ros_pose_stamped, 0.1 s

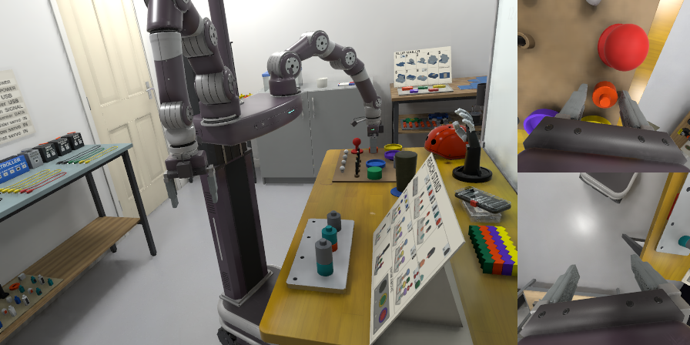R 173 -443 982, 0 -1 -100, 78 62 0, 94. L 239 610 769, 1 0 -100, -34 94 0, 58. Base. Camera 850 -964 1364, -61 70 -37, 79 60 -13
right_pose: {position: {x: 0.1735, y: -0.4433, z: 0.9824}, orientation: {x: 0.435, y: 0.901, z: -0.004, w: 0.002}}
right_gripper: {position: 0.0940}
left_pose: {position: {x: 0.2387, y: 0.6101, z: 0.7686}, orientation: {x: -0.173, y: 0.985, z: 0.002, w: 0.004}}
left_gripper: {position: 0.0584}
base: {forward: 0.0000, left: 0.0000, turn_left: 0.000}

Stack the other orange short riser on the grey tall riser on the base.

right_pose: {position: {x: 0.1735, y: -0.4433, z: 0.9824}, orientation: {x: 0.435, y: 0.901, z: -0.003, w: 0.002}}
left_pose: {position: {x: 0.2385, y: 0.6097, z: 0.7687}, orientation: {x: -0.173, y: 0.985, z: 0.002, w: 0.003}}
left_gripper: {position: 0.0184}
base: {forward: 0.0000, left: -0.0001, turn_left: 0.000}
